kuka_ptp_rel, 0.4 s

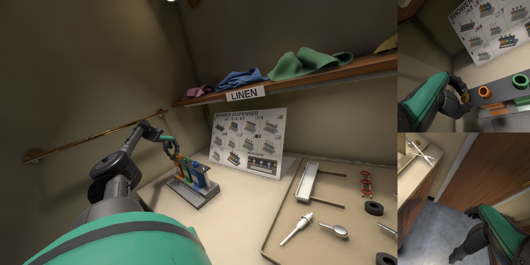R joints 37 55 -10 144 47 -101 47, 448 -216 94, 0 0 -100, 100 1 0, 96, tips 15 -12 123, 21 106 124, 4 106 125, -13 107 122, -28 104 102. L joints 83 100 -54 32 106 -71 -41, 277 859 146, 1 -1 -100, -88 -48 -1, 21, tips 16 -27 124, 24 -63 124, 6 -64 125, -11 -43 56, -22 -42 51. Torso joints 123. Base. Head 67 9. Camera 176 86 440, 32 91 -27, 88 -39 -27

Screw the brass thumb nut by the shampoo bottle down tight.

R: PTP_REL {A1 -0.01, A2 -0.09, A3 -0.44, A4 -0.27, A5 -0.32, A6 0.19, A7 -0.05}
L: PTP_REL {A1 -9.00, A2 11.09, A3 -9.36, A4 21.59, A5 -2.57, A6 14.71, A7 38.84}
L: GRIP(29.9)
L: SET_thumb({thumb_x 0.3, thumb_y 7.0, thumb_z -0.2})
L: SET_index({index_x 0.0, index_y -6.3, index_z -0.2})
L: SET_middle({middle_x 0.5, middle_y -6.0, middle_z 0.0})
L: SET_ring({ring_x 0.2, ring_y 1.3, ring_z 2.3})
L: SET_little({little_x -0.4, little_y 1.0, little_z 1.0})
SET_torso({t1 1.0})
